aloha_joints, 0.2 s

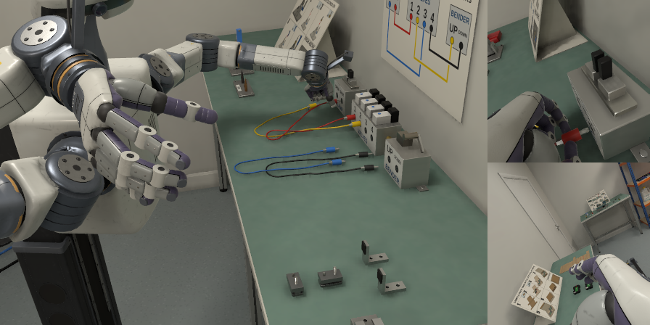R joints 53 124 3 138 76 -88 146, 344 -429 503, 94 -6 -35, -4 -100 7, 96, tips 15 -12 123, 21 106 124, 4 106 125, -13 107 122, -28 104 102. L joints 42 80 -50 85 41 -80 123, 494 684 31, 33 9 -94, 28 -96 0, 3, tips 19 -34 105, 19 -58 108, 7 -46 62, -10 -44 55, -22 -42 50. Torso joints 655. Base. Camera 467 -868 734, -15 85 -50, 99 13 -7
[0.727, 1.401, -0.876, 1.491, 0.722, -1.393, 2.150, 0.03, 0.019, -0.034, 0.105, 0.019, -0.058, 0.108, 0.007, -0.046, 0.062, -0.010, -0.044, 0.055, -0.022, -0.042, 0.050, 0.921, 2.159, 0.056, 2.406, 1.327, -1.543, 2.541, 1.00, 0.015, -0.012, 0.123, 0.021, 0.106, 0.124, 0.004, 0.106, 0.125, -0.013, 0.107, 0.122, -0.028, 0.104, 0.102, 0.655, 0.000, 0.000, 0.000]

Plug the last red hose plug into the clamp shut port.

[0.752, 1.361, -0.869, 1.443, 0.703, -1.408, 2.113, 0.00, 0.019, -0.040, 0.102, 0.020, -0.050, 0.103, 0.007, -0.046, 0.062, -0.010, -0.043, 0.056, -0.022, -0.042, 0.050, 0.921, 2.159, 0.056, 2.406, 1.327, -1.543, 2.541, 1.00, 0.015, -0.012, 0.123, 0.021, 0.106, 0.124, 0.004, 0.106, 0.125, -0.013, 0.107, 0.122, -0.028, 0.104, 0.102, 0.655, 0.000, 0.000, 0.000]
